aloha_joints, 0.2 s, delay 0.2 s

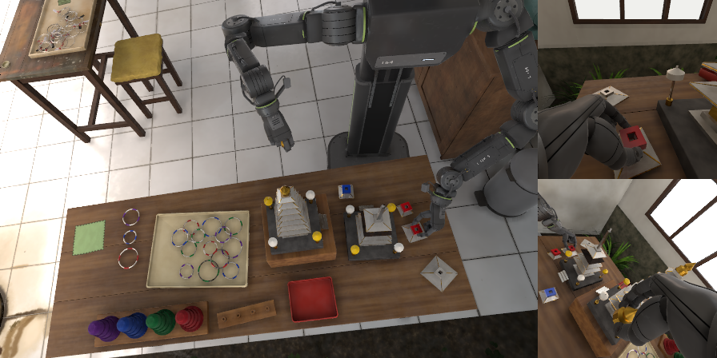R joints 125 107 -109 129 94 -71 -3, 372 -373 1173, 0 0 -100, 89 45 0, 18, tips 13 24 104, 20 54 105, 6 55 105, -9 36 47, -18 35 43. L joints 47 32 -93 83 -8 -35 138, 540 49 836, 19 -60 -77, -95 -31 1, 15, tips 12 -20 104, 12 -58 105, 6 -38 53, -8 -36 47, -18 -35 43. Torso joints 845. Base. Camera 896 -281 2073, -41 -14 -90, -3 99 -14
[0.814, 0.552, -1.615, 1.457, -0.144, -0.611, 2.400, 0.19, 0.012, -0.020, 0.104, 0.012, -0.058, 0.105, 0.006, -0.038, 0.053, -0.008, -0.036, 0.047, -0.018, -0.035, 0.043, 2.189, 1.867, -1.903, 2.246, 1.636, -1.239, -0.051, 0.22, 0.013, 0.024, 0.104, 0.020, 0.054, 0.105, 0.006, 0.055, 0.105, -0.009, 0.036, 0.047, -0.018, 0.035, 0.043, 0.845, 0.000, 0.000, 0.000]

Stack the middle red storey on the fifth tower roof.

[0.808, 0.547, -1.612, 1.446, -0.151, -0.607, 2.402, 0.25, 0.012, -0.017, 0.104, 0.012, -0.061, 0.105, 0.006, -0.038, 0.053, -0.008, -0.035, 0.047, -0.018, -0.035, 0.043, 2.189, 1.867, -1.903, 2.247, 1.636, -1.239, -0.051, 0.04, 0.014, 0.036, 0.101, 0.018, 0.049, 0.104, 0.005, 0.049, 0.103, -0.009, 0.036, 0.046, -0.018, 0.034, 0.043, 0.845, 0.000, 0.000, 0.000]
